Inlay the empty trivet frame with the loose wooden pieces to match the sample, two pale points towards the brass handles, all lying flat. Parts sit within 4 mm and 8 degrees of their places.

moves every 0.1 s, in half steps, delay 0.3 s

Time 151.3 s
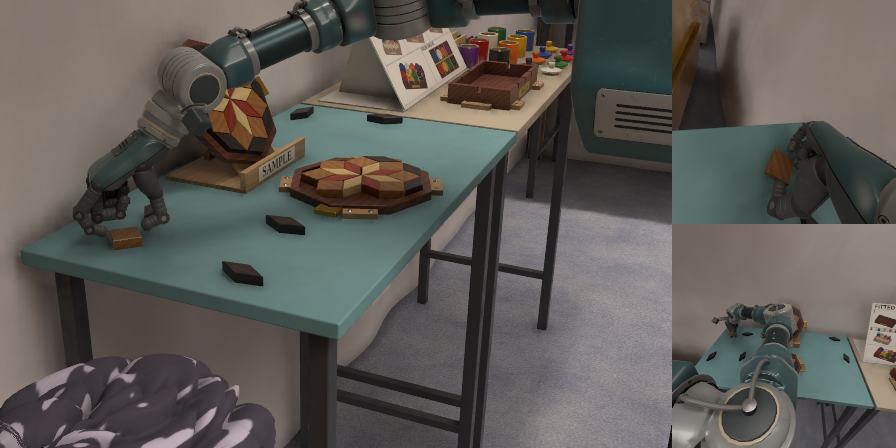C522 R431615517500600500408500461024t516520606i516574608m507543574r490540566l479539559e522545568

R503498499i500498500
Rt500499499i500498499
Rt500502499i500497498m500500498r500501498l500500498
Rt500504499i501495498m500500497r500500497
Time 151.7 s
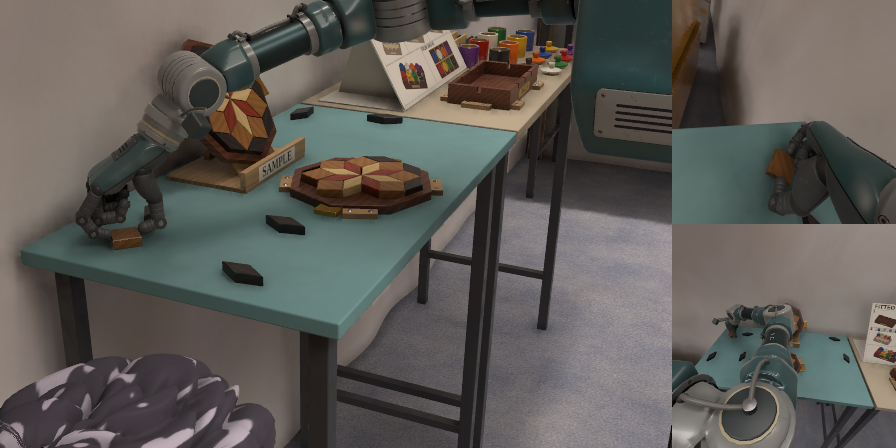C522 R431615517500600500408500461020t516522607i517570608m507543574r490540566l479539559e522545568

R501496498m500500497r500500497l501500497
R501476498t500506498i501493498m500500497r500500497
R505456499m500500497r500500497l501501498
R525458508502498501500m500500497r500500497l500500498
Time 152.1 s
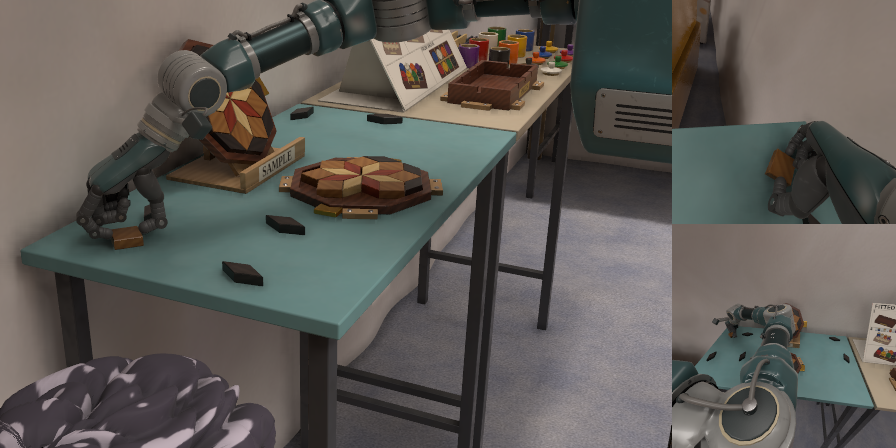C522 R431615517500600500408500461020t517522607i517570607m507543572r490540563l479539558e522545568

R549474519500494500500i501492498m500500497r500500497l500500498e523474553
R574486532498492499500e537472572
R589486538498488499500m500500497r500501497l500501498
R595488539500488500500
